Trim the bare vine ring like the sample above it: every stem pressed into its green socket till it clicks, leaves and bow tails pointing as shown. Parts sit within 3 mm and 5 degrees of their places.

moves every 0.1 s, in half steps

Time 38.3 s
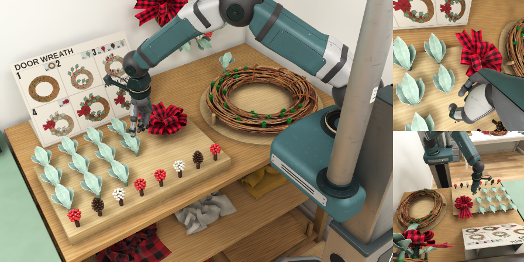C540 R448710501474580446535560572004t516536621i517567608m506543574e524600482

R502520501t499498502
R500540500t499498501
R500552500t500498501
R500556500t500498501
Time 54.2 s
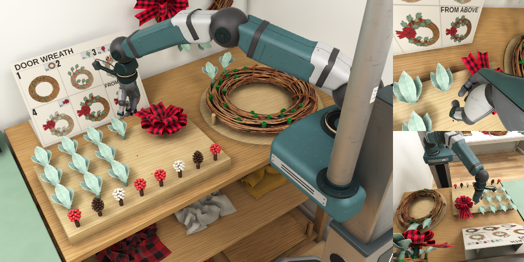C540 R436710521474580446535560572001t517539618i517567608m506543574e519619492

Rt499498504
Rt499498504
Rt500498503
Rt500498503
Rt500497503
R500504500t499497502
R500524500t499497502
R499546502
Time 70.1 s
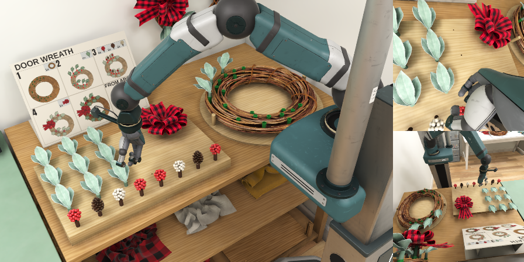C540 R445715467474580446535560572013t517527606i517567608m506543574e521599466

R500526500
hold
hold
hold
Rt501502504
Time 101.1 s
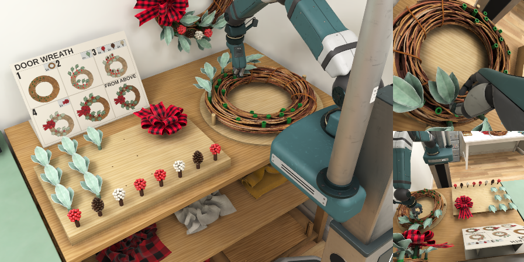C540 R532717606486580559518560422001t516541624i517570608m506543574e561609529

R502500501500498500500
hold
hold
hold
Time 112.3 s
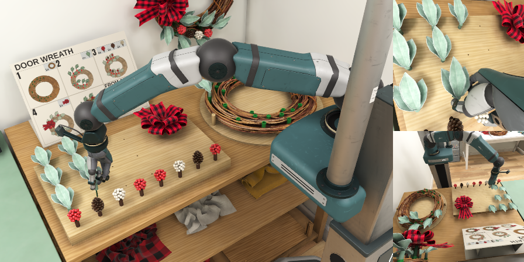C540 R423718455473580446535560572000t518549620i517570608m506543574e510623460

R503422502t501505497
R513412517500504500500t501505497
R525416533500510500500t501504497
R545438554500516500500
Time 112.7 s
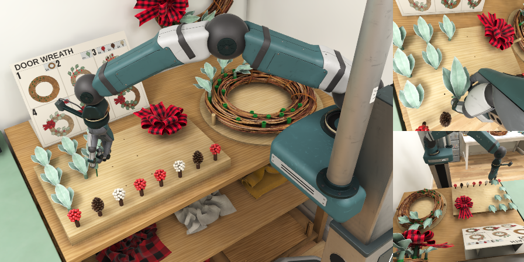C540 R426700461470580448538561570000t518548620i517570608m506543574e515609461

R559466572500522500500
R568486586498526499500
R574496593500528497500
R577500598500530497500
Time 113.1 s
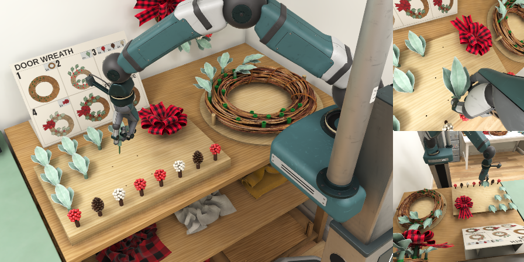C540 R441697480460580455552560560000t518548619i517570608m506543574e524595469

R580500600500530500500
R579500599500530500500
R579500599498532499500
R579502599500530497500
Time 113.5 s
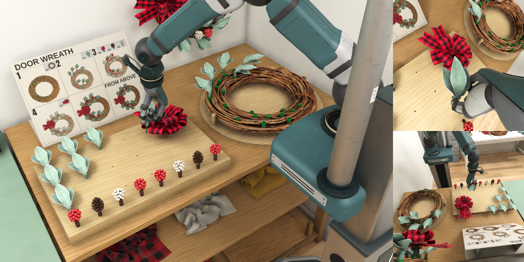C540 R459697502450580465565561547000t518548619i517570608m506543574e534586478

R578502601498530499500
R579500599500532500500
R579500599500532500500
R579500599498530499500
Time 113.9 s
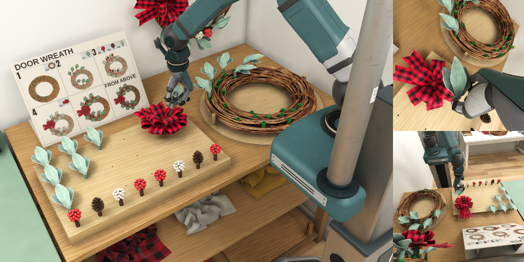C540 R476697525444580478574560530000t518548619i517570608m506543574e543582487

R576502600498530499500
R576502600500532500500
R576500600500532500500
R579500599500532500500
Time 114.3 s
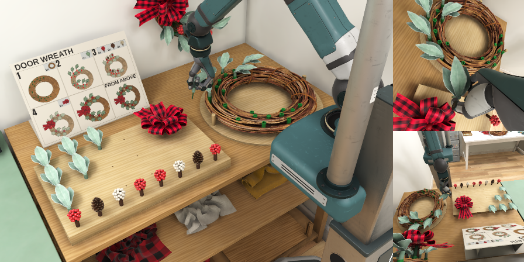C540 R493698547440580491579560512000t518548619i517570608m506543574e550581497

R577500598500530500500
R576500600500530500500
R574502598500530500500
R570504590500530500500
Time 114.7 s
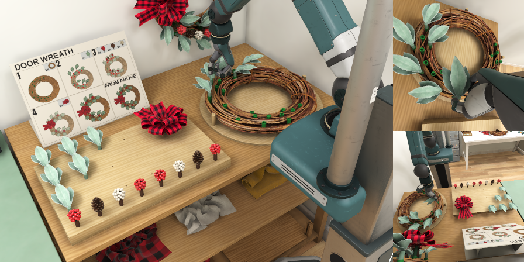C540 R510698569440580505580560493000t518548619i517570608m506543574e557584506

R562510582500526500500
R547534564500520500500
R533556543500514500500
R518558523502508501500
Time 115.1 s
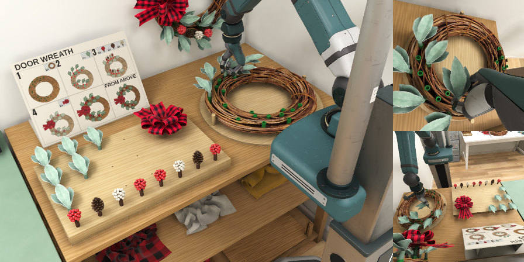C540 R519705581442580512578560483000t518548619i517570608m506543574e560590516

R505546506
R501526498
R498510499500500500500
R500500500
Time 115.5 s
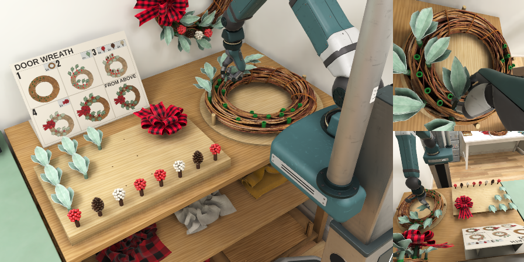C540 R520711582441580513578560482000t518548619i517570608m506543574e559594518

hold
hold
hold
R496510502500494500500
R493518503500488500500
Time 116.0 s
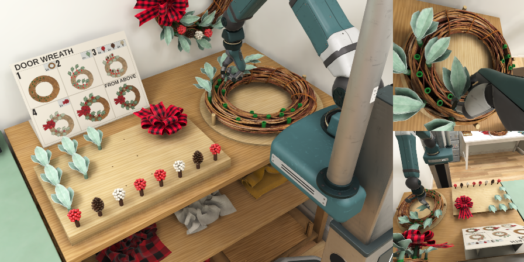C540 R520712582441580512578560484000t518548619i517570608m506543574e559594519

R494522501500490500500
R497520500
R497518500
R496518499
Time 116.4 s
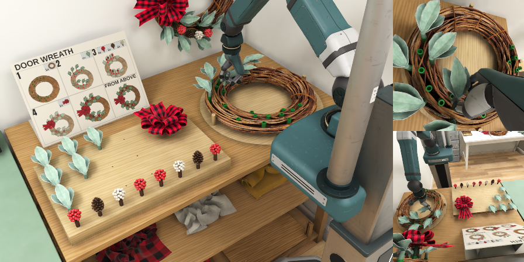C540 R519717582441580510579560487000t518548619i517570608m506543574e558597520

R494520498
R493520500
R491518499
R491518499
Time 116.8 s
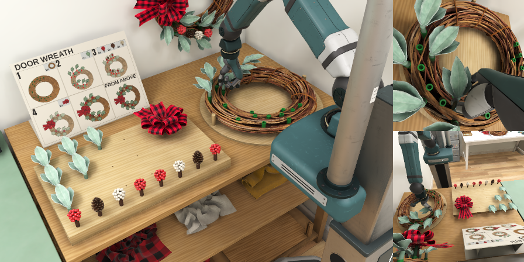C540 R517721582441580510579560487000t518548620i517569608m506543574e557600522

hold
Rt500510496
Rt503515493
Rt503518491
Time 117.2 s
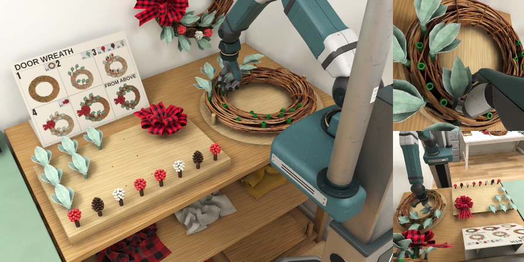C540 R517722582441580510579560487000t518549620i517571608m506543574e556601522

Rt503506498i500499500
Rt501501500i500499500
Rt500495502
Rt499490503
Rt499486503
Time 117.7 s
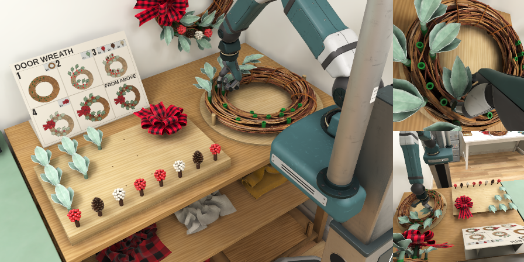C540 R517722582441580510579560487000t518544622i517571608m506543574e556601522

Rt503492502
Rt504499501
Rt504504500
hold
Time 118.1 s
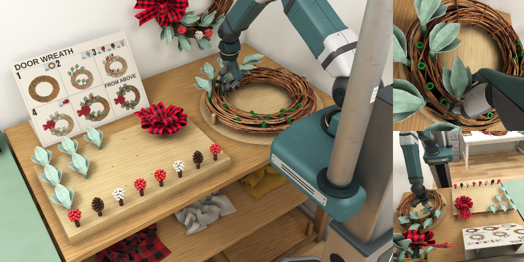C540 R517722582441580510579560487002t522540623i517571608m506543574e556601522

hold
R501502498
R504500495
R501494491
R501490486t497500500
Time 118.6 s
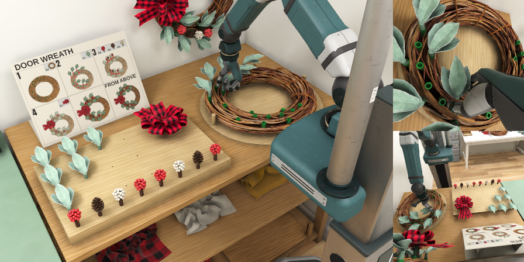C540 R517722581441580510579560487001t522541623i517570608m506543574e556600521

R503488485t495500500
R508488489500504500500t495500501
R512492497500528500500t496500501
R513494502500554500500
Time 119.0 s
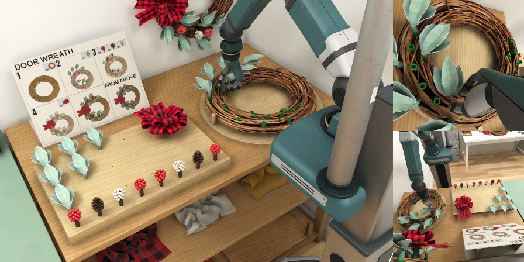C540 R518719579441580513578560484001t518541624i517570608m506543574e557597519

R512498504498566499500
R508500506498564499500
R505500504500538500500
R502500501500512500500
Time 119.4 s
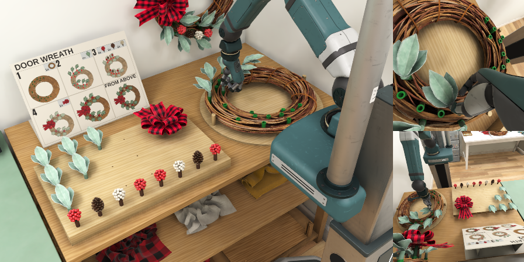C540 R521719581453580537563560450000t516541624i517570608m506543574e557597519

R500500500
hold
hold
R503502500
R503504500
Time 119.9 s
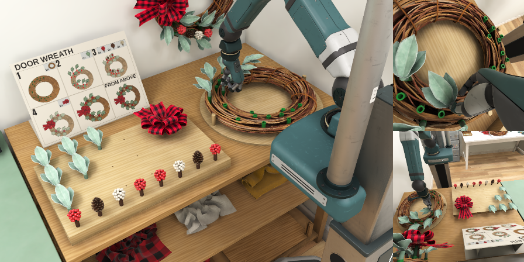C540 R521719581453580538562560450000t516542624i517570608m506543574e557597519

R501510498
R500514500
R500518500t500499499
R500524500500500500500t500496499
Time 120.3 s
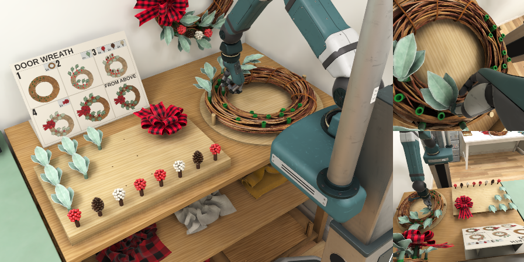C540 R521721580453580538562560450003t515539624i517570608m506543574e556598520

R499530502t500496499
R498532503t502502498
R495528504t503505498
hold
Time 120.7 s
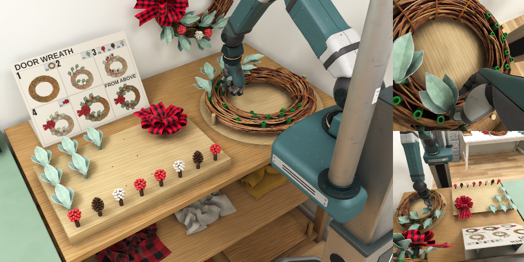C540 R522723580452579539562561451009t514532623i517570608m506543574e556599520

Rt503507499
Rt502507499
R495520504t501493503i500499500
R495504504t501478502i501496499m500500499
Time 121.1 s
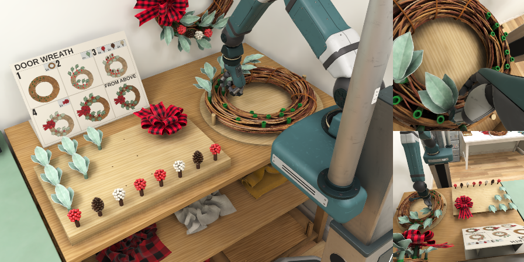C540 R522723580453579539562561451011t514531623i517570608m506543574e556599520

R494484505m500500498
R492470501t501484500i501496499m500500497
R497462493t500496497i500497499
R500462493t500494496i500500501m500500502
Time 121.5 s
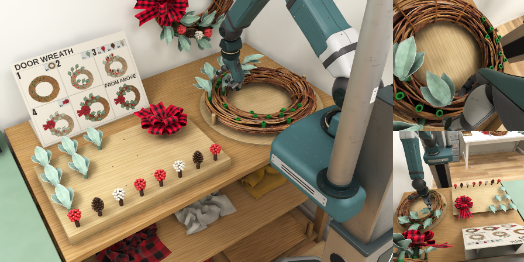C540 R521716580453580538562560450027t515513623i518565607m506543571e557595518

R498462496t500500490
R500460497t501505485
R500456497t501509487
R500454500t501509492
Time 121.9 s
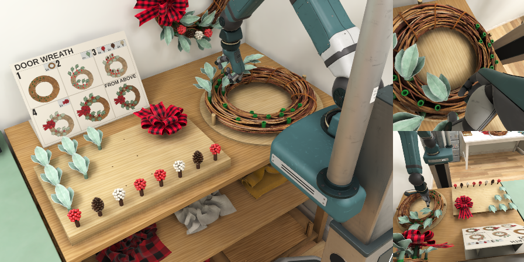C540 R521707579453580538562560450022t516518608i518566608m506543574e559590514

R500454500t501508497
R500452500t500504499
R498458499t500504500
R500476500t500504500
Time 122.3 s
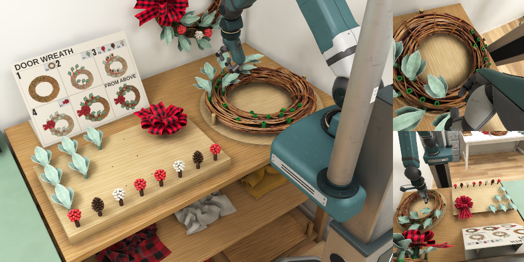C540 R521698579453580538562560450016t517524607i518566608m506543574e561585511

R499492502t501507498i501493497m500500498
Rt501502500i500501500m500501500
Ri499502500m500500501
R502500501m500500501 B499500501
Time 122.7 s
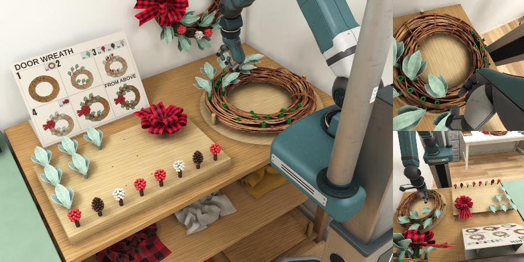C540 R521697579453580538562560450013t518527607i517566607m506544574e561585510

Rt500499500 B493500501
B481500500
B468500500
B456500500
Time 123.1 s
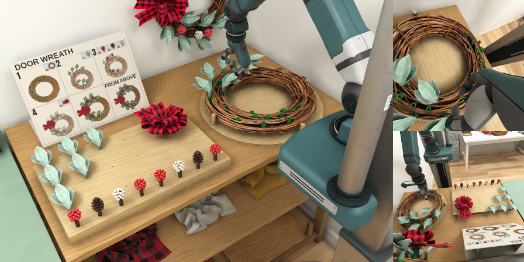C540 R526697571453580538562560450013t517527606i517567608m506544574e566585504

R502498497 B447500500
B442500500
B439500500
B440500500
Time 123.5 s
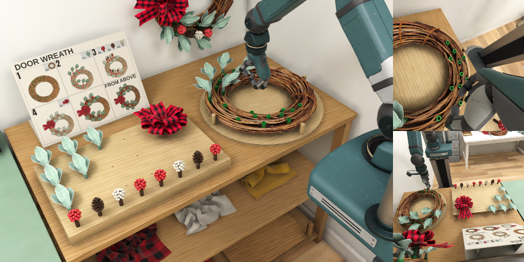C540 R541697549453580538562560450013t517527606i517567608m506544574e580585483

B444500500
B451500500
B461500500
B474500500
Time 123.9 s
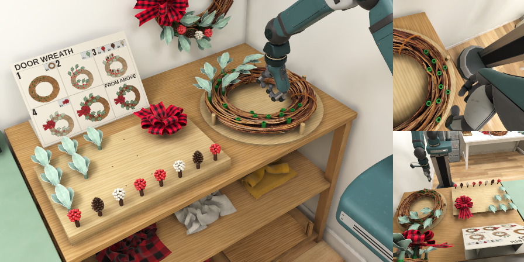C540 R552697532453580538562560450013t517527606i517567608m506544574e591585465

B487500500
B497500503
B501500511
B501500521
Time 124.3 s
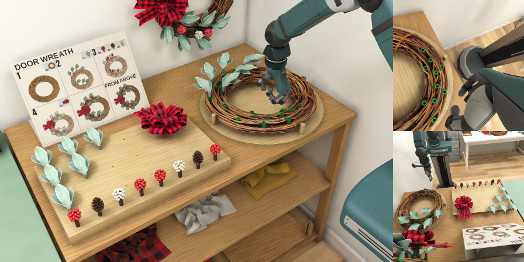C540 R550697530452580537563560451013t517527606i517567608m506544574e592585462

R500498497 B500500531
B500500540
R498500499 B500500549
B500500557
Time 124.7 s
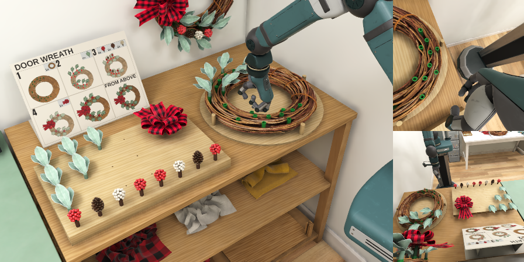C540 R533697517448580530569560460013t517527606i517567608m506544574e585585457

R500500497 B500500563
R500500497 B500500569
B500500573
B500500576
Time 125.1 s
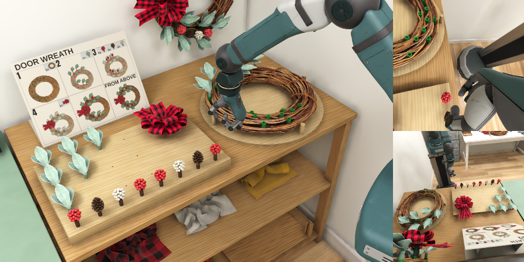C540 R510697493443580518576560476013t517527606i517567608m506544574e574585445

B500500578
B500500580
B500500580
B500500578
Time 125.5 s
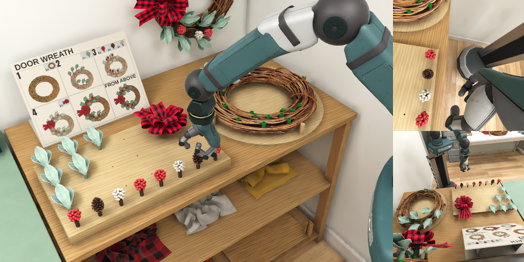C540 R490697460440580504580560495013t517527606i517567608m506544574e564585430

B500500574
R500500500 B500500571
B500500565
B500500559
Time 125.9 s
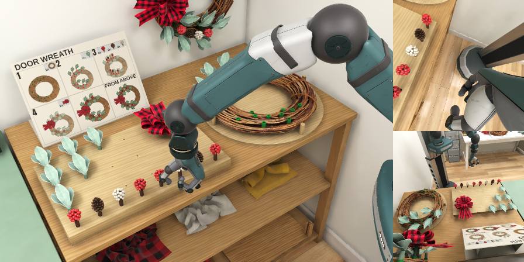C540 R480697429441580491579560512013t517527606i517567608m506544574e559585414

B500500552
B500500543
R500500503 B500500534
B500500525
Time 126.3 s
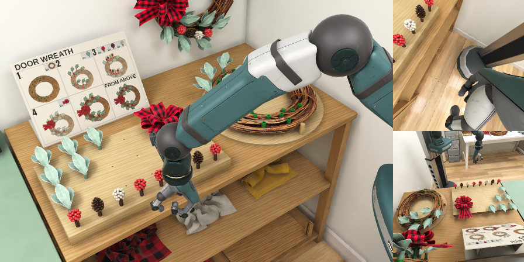C540 R478697411442580484577560521013t517527606i517567608m506544574e557585404

R500500503 B500500515
R500500503
B505500500
B514500499
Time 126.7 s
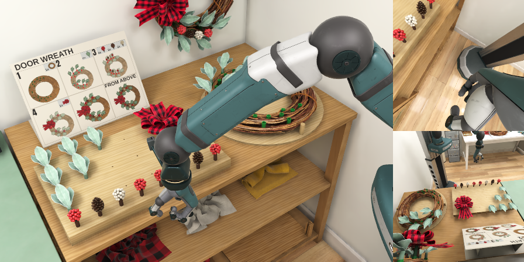C540 R477697408442580483576560523013t517527606i517567608m506544574e557585402

B524500500
B533500500
R497500500 B541500500
B548500499
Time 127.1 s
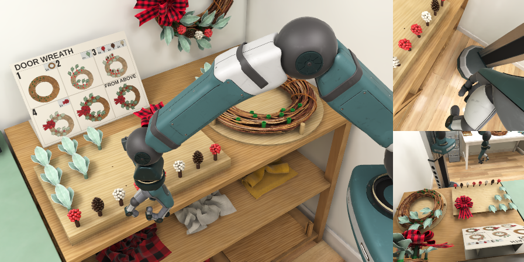C540 R461697408442580483576560523013t517527606i517567608m506544574e543585402

B555500499
B560500500
B564500500
B566500500
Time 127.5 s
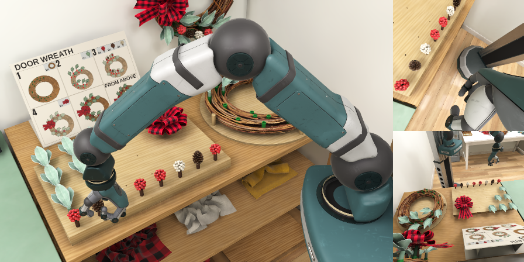C540 R434697408442580483577560523013t517527606i517567608m506544574e517585403

B568500500
B568500500
B567500500
B564500500
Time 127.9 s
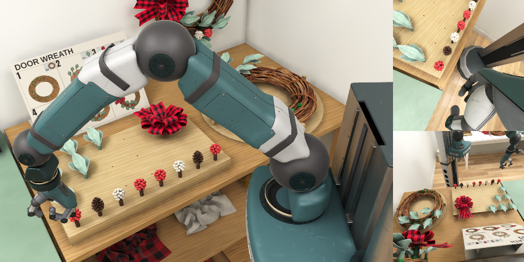C540 R404697409442580483577560523013t517527606i517567608m506544574e487585403

B560500500
B555500500
B549500500
B542500500
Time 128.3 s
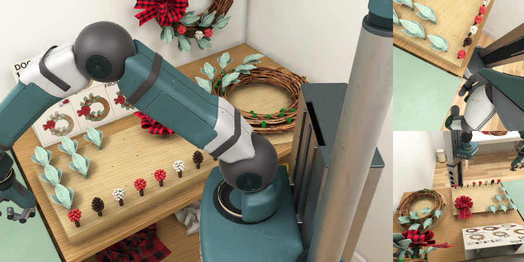C540 R380698409442580483577560523013t517527606i517567608m506544574e463585404

B533500500
B524500500
B515500500
B506500499
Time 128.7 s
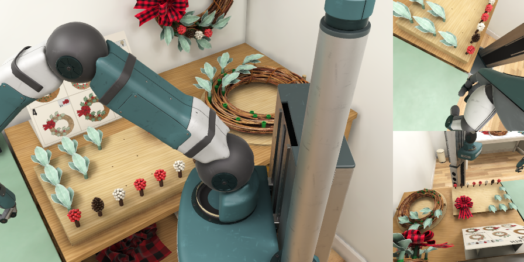C540 R371697410442580483577560523013t517527606i517567608m506544574e451585404

B501500491
B499500477
R500500503 B500500461
R499502504 B500500447
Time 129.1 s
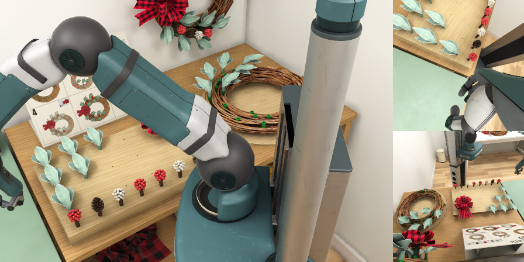C540 R373697423441580488578560516013t517527606i517567608m506544574e452585409

B500500437
R500500503500502500500 B500500433
B500500432
R500500500 B500500435
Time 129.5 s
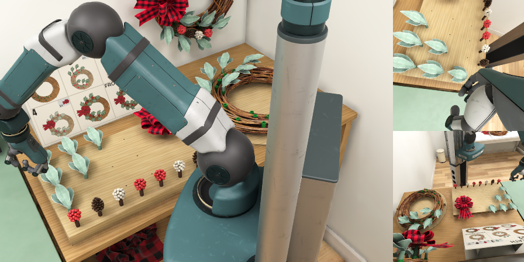C540 R381698454440580501580560499013t517527606i517567608m506544574e455585424

B500500443
B500500454
B500500468
R500500497 B500500484
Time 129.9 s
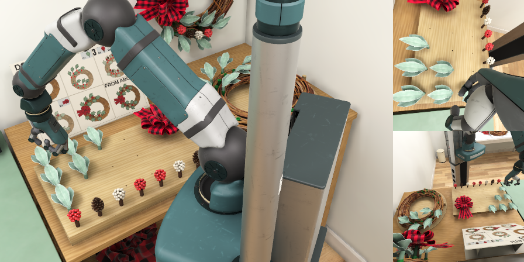C540 R389697472440580508579560489013t517527606i517567608m506544574e459585434

R498500496500498500500
hold
hold
hold
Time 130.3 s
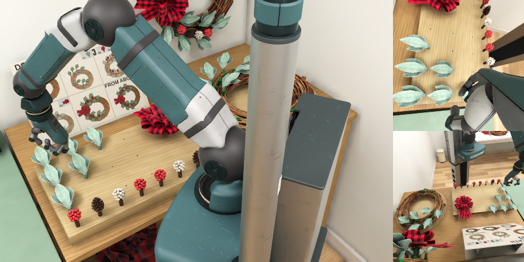C540 R389697472440580508579560490013t517527606i517567608m506544574e459585434

R515502521500482500500
R530506544500462500500
R548508570500442500500
R560512588500426500500
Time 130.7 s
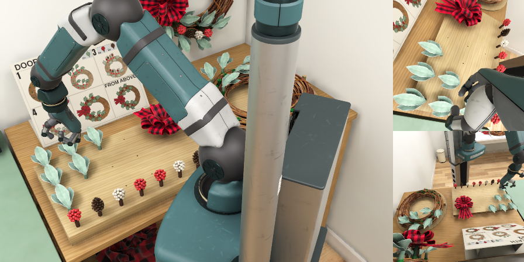C540 R397699482441580487578560517013t517527606i517567608m506544574e462585439

R566514597500416500500
R566514600500412500500
R562518595500416500500
R555526584502426501500
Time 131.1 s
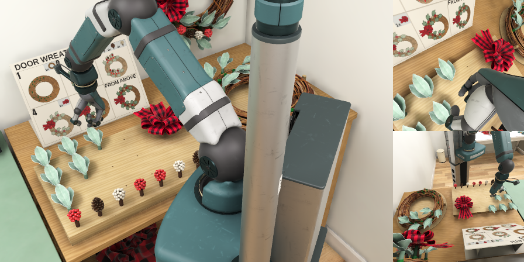C540 R411703502461580454553560560013t517527606i517567608m506544574e468589453

R544546566502442501500
R532564545500458500500
R515564523500478500500
R504548508502494501500
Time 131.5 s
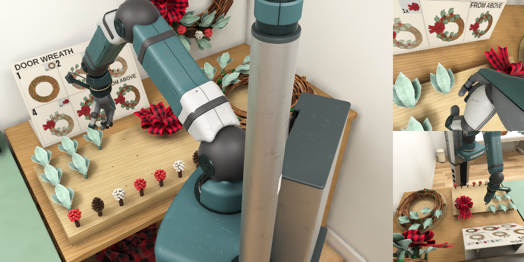C540 R417715510474580446535560571013t517527606i517567608m506544574e468599462

R500524500
hold
R500502500500500500500
R500500500
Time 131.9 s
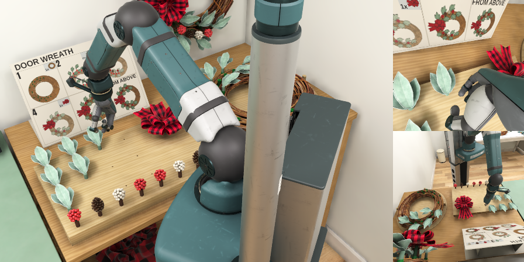C540 R417717510474580446535560572013t517527606i517567608m506544574e467601463

Rt500502504
Rt501515504
Rt501516504
Rt500513503
